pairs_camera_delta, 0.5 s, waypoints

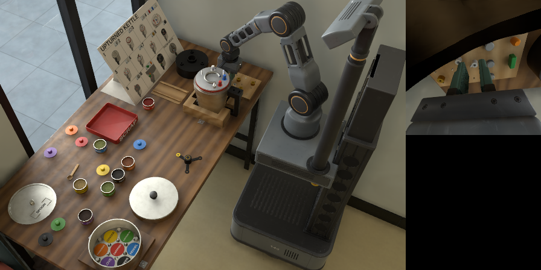R 116 -265 1947, 0 62 78, -87 -39 30, 22. Base. Camera 1420, 0 -62 -78

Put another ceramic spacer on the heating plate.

position x=+0 y=+19 z=+23 rotation rx=+0.0 ry=+0.3 rz=+0.4 | base forward=+0 left=+0 turn_left=+0.0
